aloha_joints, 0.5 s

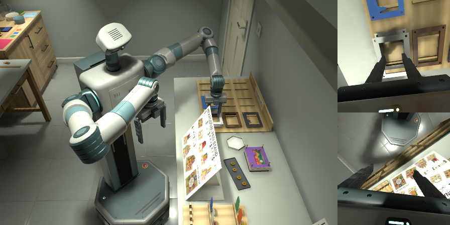R joints 113 22 -82 132 -64 88 -70, 359 -45 337, 0 0 -100, 0 100 0, 128. L joints 47 96 -72 134 75 -70 -4, 326 489 66, 0 0 -100, 71 70 0, 51. Torso joints 739. Base. Camera 1036 -586 1227, -54 52 -67, 71 71 -3
[0.824, 1.675, -1.254, 2.333, 1.317, -1.217, -0.073, 0.40, 1.964, 0.390, -1.439, 2.301, -1.113, 1.533, -1.215, 1.00, 0.739, 0.000, 0.000, 0.000]

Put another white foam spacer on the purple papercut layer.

[0.901, 1.510, -1.139, 2.226, 1.394, -1.408, -0.068, 0.42, 1.964, 0.390, -1.439, 2.300, -1.114, 1.534, -1.216, 1.00, 0.739, 0.000, 0.000, 0.000]
